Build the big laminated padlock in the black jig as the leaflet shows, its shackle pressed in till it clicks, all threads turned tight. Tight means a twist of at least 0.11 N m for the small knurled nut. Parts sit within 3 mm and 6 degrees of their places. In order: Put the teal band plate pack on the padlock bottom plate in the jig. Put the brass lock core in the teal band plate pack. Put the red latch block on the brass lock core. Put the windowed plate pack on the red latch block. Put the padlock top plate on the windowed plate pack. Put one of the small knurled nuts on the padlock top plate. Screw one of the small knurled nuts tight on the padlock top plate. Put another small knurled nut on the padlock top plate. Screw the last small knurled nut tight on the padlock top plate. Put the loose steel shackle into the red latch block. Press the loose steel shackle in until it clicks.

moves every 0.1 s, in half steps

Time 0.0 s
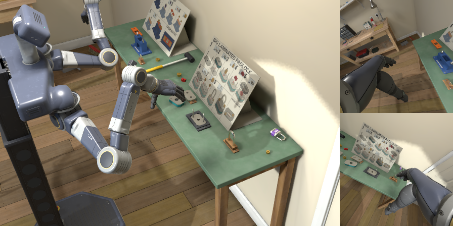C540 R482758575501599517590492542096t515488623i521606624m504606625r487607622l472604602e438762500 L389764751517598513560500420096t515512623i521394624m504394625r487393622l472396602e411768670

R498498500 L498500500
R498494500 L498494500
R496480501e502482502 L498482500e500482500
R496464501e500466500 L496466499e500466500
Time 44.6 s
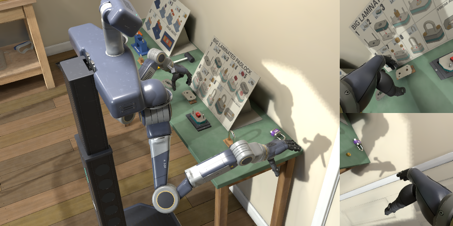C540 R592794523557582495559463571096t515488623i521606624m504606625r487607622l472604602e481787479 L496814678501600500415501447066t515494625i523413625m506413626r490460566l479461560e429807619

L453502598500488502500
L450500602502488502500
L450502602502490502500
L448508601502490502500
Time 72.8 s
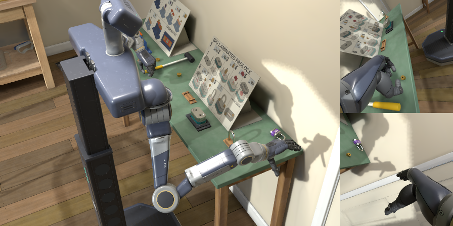C540 R592794523557582495559463572096t515488623i521606624m504606625r487607622l472604602e481787479 L451829723500600500429500571015t517474606i517432608m506457575r490460566l479461559e412786674

hold
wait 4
L501498496
hold
L498500498
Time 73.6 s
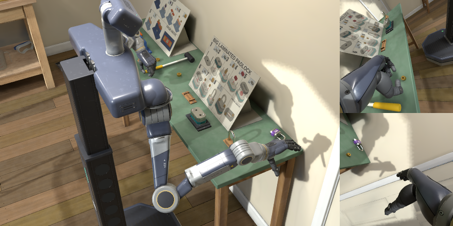C540 R592794523557582495559463572096t515488623i521606624m504606625r487607622l472604602e481787479 L451829723500600500429500571015t517474606i517432608m506457575r490460566l479461559e412786674

hold
hold
L498508500
L496520497
L496532497500500498500
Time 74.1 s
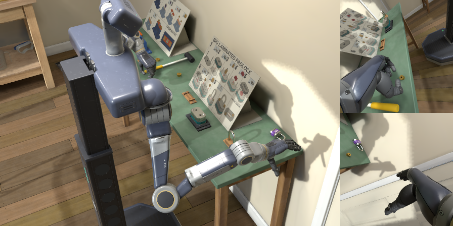C540 R592794523557582495559463572096t515488623i521606624m504606625r487607622l472604602e481787479 L451832723500600500429500571015t517474606i517432608m506457575r490460566l479461559e412786673

L496536497
L498534500
L498528500
L500518498
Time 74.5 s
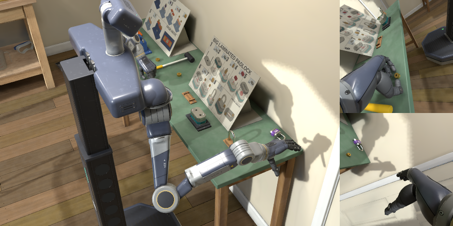C540 R592794523557582495559463572096t515488623i521606624m504606625r487607622l472604602e481787479 L450840723500600500429500571015t517474606i517432608m506457575r490460566l479461559e413787673

L500510498
L498504498
hold
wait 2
Lt500495500i500505500
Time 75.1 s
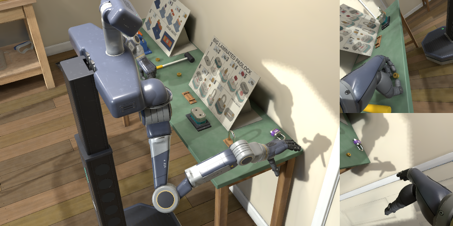C540 R592794523557582495559463572096t515488623i521606624m504606625r487607622l472604602e481787479 L451841723500600500429500571015t517474606i517432608m506457575r490460566l479461559e413787672

hold
Li501505500
Li501505500
Lt501499500i501505500
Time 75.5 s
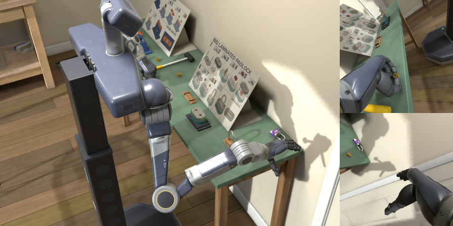C540 R592794523557582495559463572096t515488623i521606624m504606625r487607622l472604602e481787479 L451841723500600500429500571007t517469606i518438608m506457575r490460566l479461559e413787672

Lt500498500i500505500
Lt500497500i500505500
Lt500500499i500501499m500500499
Lt501497498i501503497m500500498r500500498l500500499
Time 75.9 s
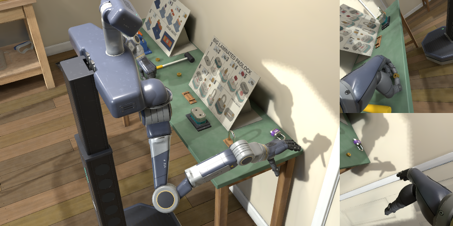C540 R592794523557582495559463572096t515488623i521606624m504606625r487607622l472604602e481787479 L451840723500600500429500571004t517469607i518442609m506457574r490460566l479461559e413787672

Lt501495497i501505496m500500497r500500497l500500497
Lm500500497r500500497
Lt500495498i501507497m500500497r500500497l501500497
Lm500500497r500500497
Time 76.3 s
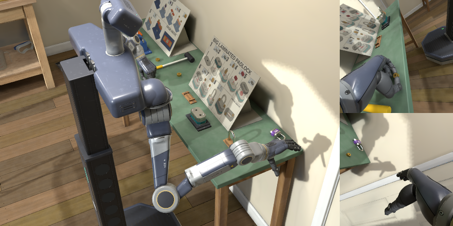C540 R592794523557582495559463572096t515488623i521606624m504606625r487607622l472604602e481787479 L451841723500600500429500571003t518467606i518441608m506456571r490460563l479461556e413787672

Lm500500497r500500497l501499498
Lm500500497r500500497l500500498
L500492500
L500476498m500500497r500499497l500500498
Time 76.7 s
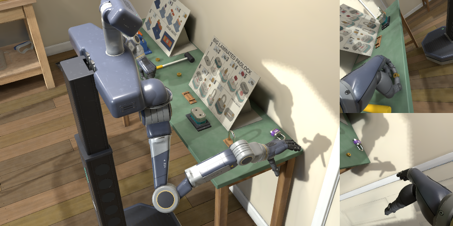C540 R592794523557582495559463572096t515488623i521606624m504606625r487607622l472604602e481787479 L451840723500600500429500571003t518467606i518441608m506456567r490460559l479461554e413787672

L508462485500496500500
L524460461500492500500m500500497l500499498
L539464439500490500500
L549470427500488500500m500499498r499499499l500499499
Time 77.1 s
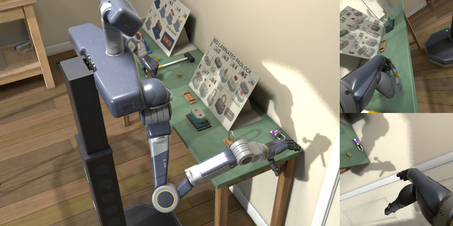C540 R592794523557582495559463572096t515488623i521606624m504606625r487607622l472604602e481787479 L456832715500600501426500567003t518467606i518441608m506456564r491459557l479460552e413792666

L554474421498486500500
L557478420498484500500
L557480420498484500500r500498499l500499500e515530442
L557480420500486500500e515526444
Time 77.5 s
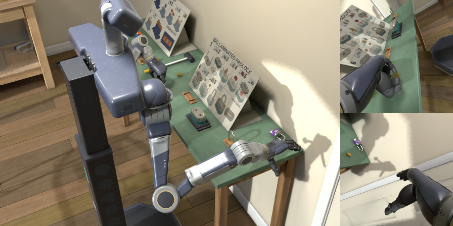C540 R592794523557582495559463572096t515488623i521606624m504606625r487607622l472604602e481787479 L468827698500600500419500558003t518467606i518441608m506455563r490458556l478459551e417800653

L557480420500486498500e519524444
L557482418498486498500
L557480420498486500500
L555480419500486500500
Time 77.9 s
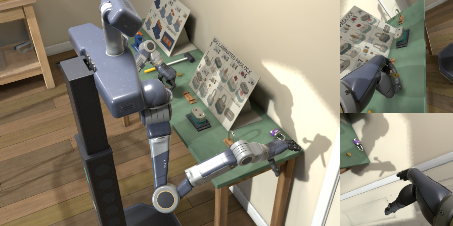C540 R592794523557582495559463572096t515488623i521606624m504606625r487607622l472604602e481787479 L481823680500600500413500549003t518467606i518441608m506455563r490457556l478458551e421805641

L555482419500486498500
L555482419498486498500
L556480422498486500500
L556480422500486500500
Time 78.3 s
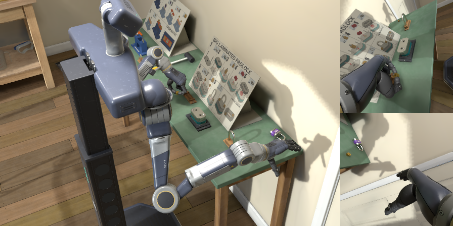C540 R592794523557582495559463572096t515488623i521606624m504606625r487607622l472604602e481787479 L494819663500600500408500539003t518467606i518441608m506455563r490457556l478458551e425807631

L555482419500484498500
L555486419500484498500
L551492427500486500500
L541504441500490500500
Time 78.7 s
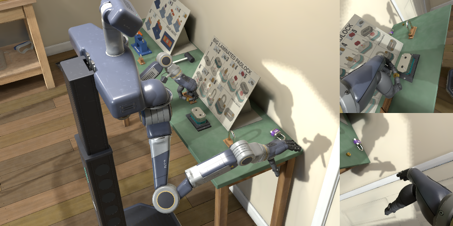C540 R592794523557582495559463571096t515488623i521606624m504606625r487607622l472604602e481787479 L506816645500600500404500529003t518467606i518441608m506455563r490457556l478458551e425807628

L526518461500494498500
L511526483498496498500
L501522496
L496512501
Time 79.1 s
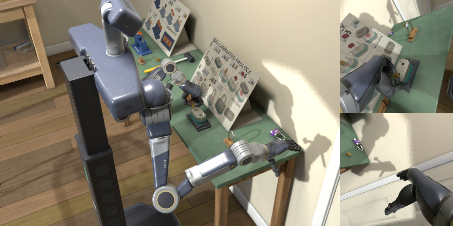C540 R592794523557582495559463571096t515488623i521606624m504606625r487607622l472604602e481787479 L510820640500600500403500525003t518467606i518441608m506455563r490457556l478458551e425807623

hold
hold
hold
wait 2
L495500503
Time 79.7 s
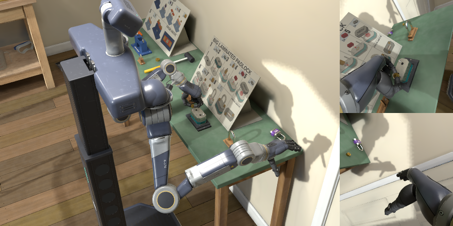C540 R592794523557582495559463571096t515488623i521606624m504606625r487607622l472604602e481787479 L510821640501600500403501525003t518467606i518441608m506455563r490457556l478458551e425807622

hold
L498498502t499495497
hold
hold
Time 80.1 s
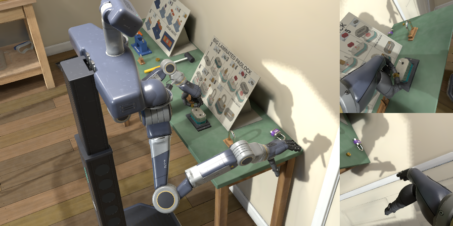C540 R592794523557582495559463572096t515488623i521606624m504606625r487607622l472604602e481787479 L510821641501600500403501525003t517467606i518441608m506455563r490457556l478458551e425807623

L498504500502500500500
L500508500
L500510500502500500500
L500512500502500498500
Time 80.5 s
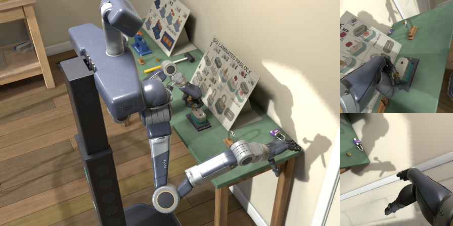C540 R592794523557582495559463571096t515488623i521606624m504606625r487607622l472604602e481787479 L511823641500600501403500525003t517467606i518441608m506455563r490457556l478458551e425807622

L500512500
L498508502
L498506502
L498504502
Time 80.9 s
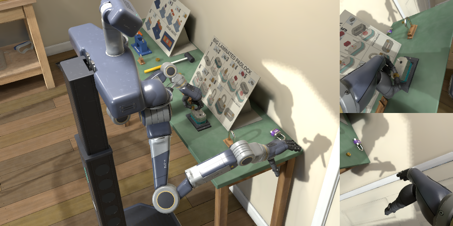C540 R592794523557582495559463571096t515488623i521606624m504606625r487607622l472604602e481787479 L511824641501600502403500525003t517467606i518441608m506455563r490457556l478458551e424807619

L498504502
hold
hold
hold
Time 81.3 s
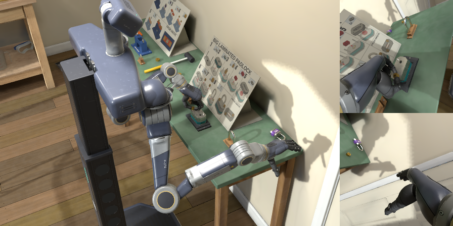C540 R592794523557582495559463571096t515488623i521606624m504606625r487607622l472604602e481787479 L511825641501600502403500525003t517467606i518441608m506455563r490457556l478458551e424807619

L498502502
L498504502498500502500
L496504501
L496502501
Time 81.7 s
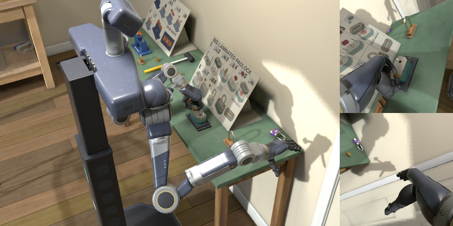C540 R592794523557582495559463571096t515488623i521606624m504606625r487607622l472604602e481787479 L511826640500600501403500525003t517467606i518441608m506455563r490457556l478458551e424807619

hold
hold
Lt501496498i501502498m500500501r500500501l500500501
Lt500502500i500496500m500500502r500501502l500501502
Li500495500m500500503r500501502
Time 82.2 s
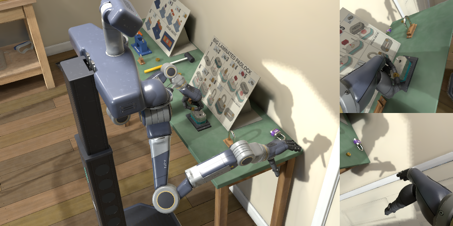C540 R592794523557582495559463571096t515488623i521606624m504606625r487607622l472604602e481787479 L510826641500600501403500525005t517468606i518439608m506455564r490457557l478459552e424807618

Lt500502500r500501502l501501502
Lt501501500i499499500m500500502r500500502
L498500500m500500502l501500502
Lt501500500i500501500r500500501
Lt501497499i501504499m500500502r500500501l500500501
Lt500493498i501508498
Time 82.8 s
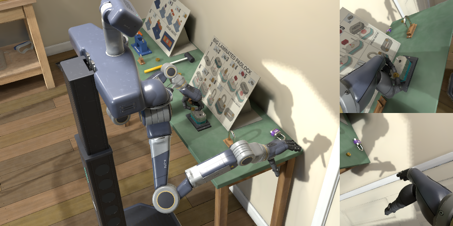C540 R592794523557582495559463571096t515488623i521606624m504606625r487607622l472604602e481787479 L510826641500600501403500525007t518468606i518438608m506456567r490458560l479460555e424807618

Lt500491497i501510497r500500501
Lt498492498i501509498l500500501
hold
Lt498492497i502509496
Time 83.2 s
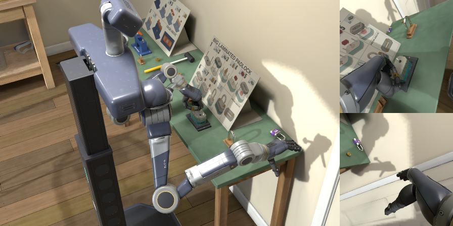C540 R592794523557582495559463571096t515488623i521606624m504606625r487607622l472604602e481787479 L510826641500600501403500525003t517466607i518441609m506456568r490458561l478460556e424807619

Lt498492496i503509496m500500501
Lt497491496
L498502502i502509496
Lt498490496i501510496
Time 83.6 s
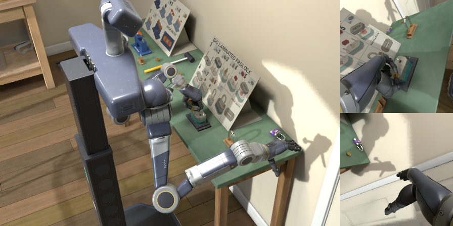C540 R592794523557582495559463571096t515488623i521606624m504606625r487607622l472604602e481787479 L510826641500600501403500525002t514466607i521441609m506456569r490458561l478460556e424807619

Li501510496
Lt499489496r500500501
Lt497498499i503502499
Lt496501499i504499499
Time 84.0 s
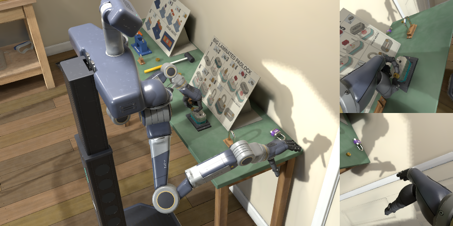C540 R592794523557582495559463571096t515488623i521606624m504606625r487607622l472604602e481787479 L510826641500600501403500525000t509464607i526443609m506456569r490458562l478460556e424807619

Li503498499
Lt501503500i500496500
Lt506503500i495495500
Lt510503500i491495500
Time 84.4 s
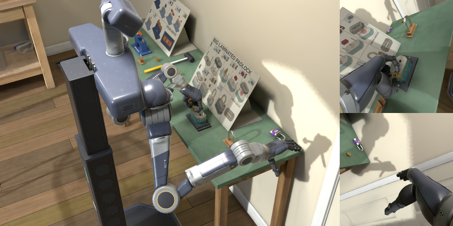C540 R592794523557582495559463572096t515488623i521606624m504606625r487607622l472604602e481787479 L511826641500600501403500525005t509467606i527439608m506456569r490458562l478460556e424807619

Lt510502500i491497500
Lt506499500i495502500
Lt502495499i499507499
Lt500492497i501510497
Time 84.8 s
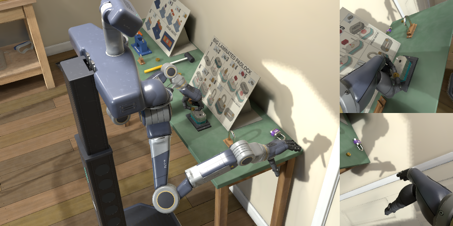C540 R592794523557582495559463572096t515488623i521606624m504606625r487607622l472604602e481787479 L510826641500600501403500525005t518467606i518439608m506456569r490458562l478460556e424807619

Lt498492497i501509497
hold
Lt499492497
Lt498492497i502509496
Li503509496
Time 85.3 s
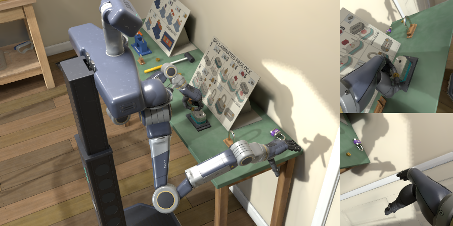C540 R592794523557582495559463571096t515488623i521606624m504606625r487607622l472604602e481787479 L510826641500600501403500525003t516466606i518441608m506456569r490458562l478460556e424807619

Lt497491496
Lt498490496i503510496
Lt498490496
Li500510496
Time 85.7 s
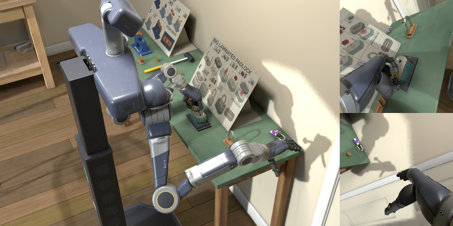C540 R592794523557582495559463571096t515488623i521606624m504606625r487607622l472604602e481787479 L511826641500600501403500525001t511465606i524442609m506456569r490458562l478460556e424807619

Lt498498500i502502500
Lt497500500i503500500
Lt496502500i503498500
Lt499502499i502497499
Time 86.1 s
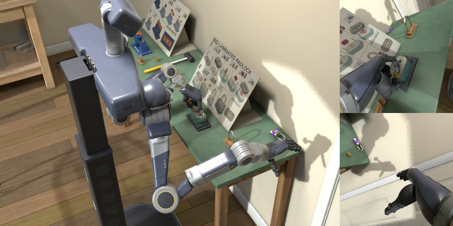C540 R592794523557582495559463571096t515488623i521606624m504606625r487607622l472604602e481787479 L510826641500600501403500525001t507465607i528443609m506456569r490458562l478460556e424807619

Lt504503499i497495499
Lt509503500i492495500
Lt511503500i490496500
Lt507501500i493500500
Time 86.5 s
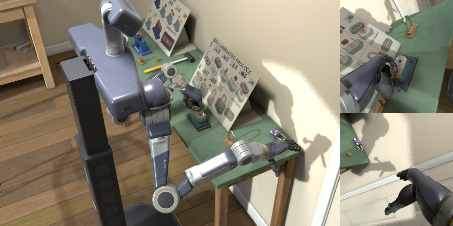C540 R592794523557582495559463572096t515488623i521606624m504606625r487607622l472604602e481787479 L510826641500600501403500525007t515469606i521437608m506456569r490458562l478460556e424807619

Lt504497499i498505499
Lt501493498i501509498
Lt501491497i502510497
Lt498492498i501509497
